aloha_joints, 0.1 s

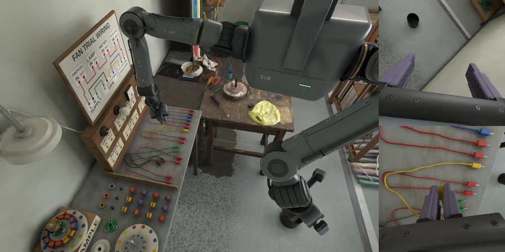R joints -40 107 -41 110 -17 -1 75, 90 -551 134, -19 5 -98, -48 87 14, 12. L joints 120 -5 -140 89 -75 41 123, 457 153 387, -22 48 -85, 67 71 22, 94. Torso joints 607. Camera 771 -65 1040, -59 -28 -76, -39 92 -4
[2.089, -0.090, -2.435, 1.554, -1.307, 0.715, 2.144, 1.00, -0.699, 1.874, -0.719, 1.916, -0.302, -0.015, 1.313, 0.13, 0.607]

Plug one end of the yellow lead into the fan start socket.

[2.090, -0.089, -2.434, 1.555, -1.306, 0.715, 2.144, 1.00, -0.708, 1.921, -0.812, 1.958, -0.114, -0.195, 1.035, 0.00, 0.607]
